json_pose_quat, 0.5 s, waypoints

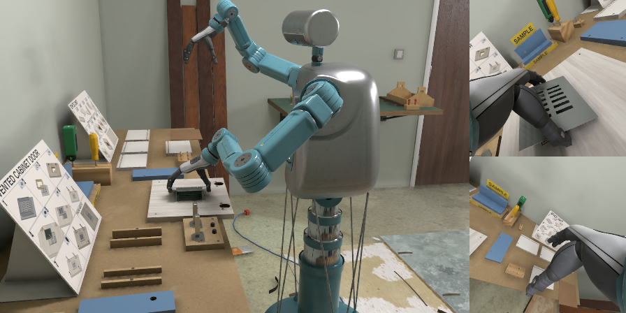R 502 -242 448, 0 0 -100, 100 0 0, 96, tips 15 -12 123, 21 106 124, 4 106 125. L 485 128 42, 12 -12 -99, -97 -23 -9, 96, tips 15 21 118, 22 -114 119, 4 -111 122. Base. Camera 189 1550 602, 9 -95 -29, -100 -10 1
{"right": {"position": [0.502, -0.242, 0.448], "rotation": [0.001, -0.707, -0.707, 0.000], "gripper": 0.096, "thumb": [0.015, -0.012, 0.123], "index": [0.021, 0.106, 0.124], "middle": [0.004, 0.106, 0.125]}, "left": {"position": [0.485, 0.128, 0.042], "rotation": [0.010, 0.780, -0.620, 0.083], "gripper": 0.096, "thumb": [0.015, 0.021, 0.118], "index": [0.022, -0.114, 0.119], "middle": [0.004, -0.111, 0.122]}, "base": [0.000, 0.000, 0.000]}

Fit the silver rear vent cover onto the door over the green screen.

{"left": {"position": [0.486, 0.125, 0.033], "rotation": [0.017, 0.780, -0.618, 0.097], "thumb": [0.015, 0.015, 0.120], "index": [0.020, -0.105, 0.122], "middle": [0.004, -0.106, 0.123]}}
